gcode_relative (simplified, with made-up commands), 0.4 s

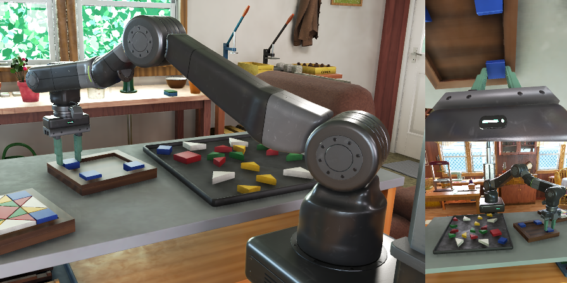R 742 326 906, 0 0 -100, -21 98 0, 40. Base. Camera -445 547 1278, 84 -47 -26, -48 -87 2

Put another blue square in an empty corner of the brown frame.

G91 G1 X-0.4 Y-0.3 Z0.0 A-0.1 B0.1 C0.0 S55.3
